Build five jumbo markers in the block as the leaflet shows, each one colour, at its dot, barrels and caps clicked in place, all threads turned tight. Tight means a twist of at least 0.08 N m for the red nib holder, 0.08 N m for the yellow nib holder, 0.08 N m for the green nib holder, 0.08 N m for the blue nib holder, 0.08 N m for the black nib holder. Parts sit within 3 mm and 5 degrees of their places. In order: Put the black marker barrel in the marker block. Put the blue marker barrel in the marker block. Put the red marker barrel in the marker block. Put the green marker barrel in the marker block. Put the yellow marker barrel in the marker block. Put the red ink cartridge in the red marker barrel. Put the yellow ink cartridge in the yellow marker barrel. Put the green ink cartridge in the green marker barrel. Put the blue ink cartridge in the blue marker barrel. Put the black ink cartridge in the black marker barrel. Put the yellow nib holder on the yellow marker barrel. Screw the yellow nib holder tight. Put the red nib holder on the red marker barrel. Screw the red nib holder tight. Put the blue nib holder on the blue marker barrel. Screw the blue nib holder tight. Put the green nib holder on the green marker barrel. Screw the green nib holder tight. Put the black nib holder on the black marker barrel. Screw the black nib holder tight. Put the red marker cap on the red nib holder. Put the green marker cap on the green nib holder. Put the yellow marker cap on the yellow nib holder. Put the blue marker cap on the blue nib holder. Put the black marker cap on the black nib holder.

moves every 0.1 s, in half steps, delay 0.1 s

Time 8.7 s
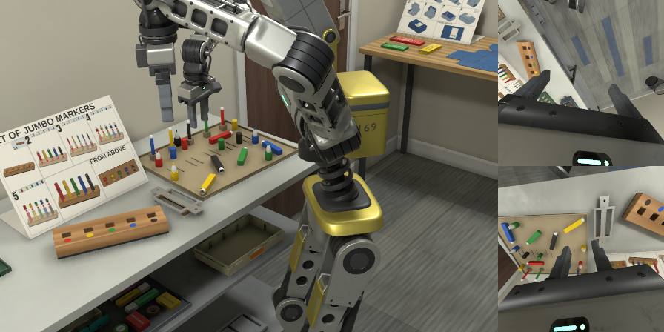C528 R460674643497600509438505422039e488608702 L456607513500600500512500401110e518579488

R522572577505538505500e559586550
R522572575505536505500e567580541
R522572575503536505500
R522572575504536507500
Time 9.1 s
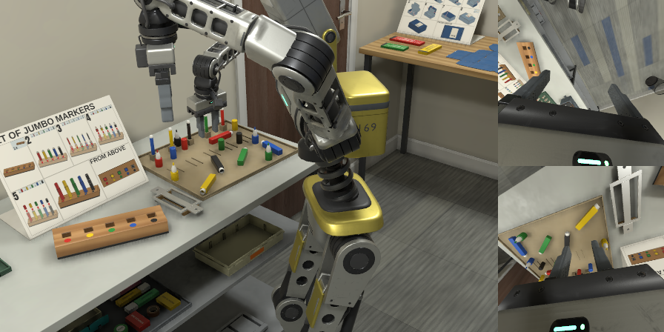C528 R464689659496599512419504442039e501627713 L456607514500600500512500401110e518579488

R522574573504536507500
R518576568503532505500
R517574562503528505500e557516507
R511560547503518503500e536500504
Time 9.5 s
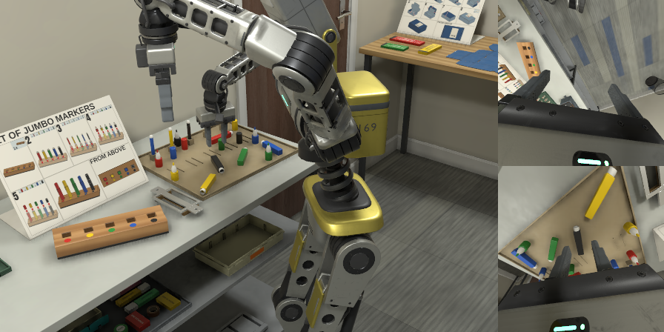C528 R469705675495599515407501464039e519639718 L456607514500600500512500401110e518579488

R505544528500508502500e513494501
R500524510
hold
R500500500
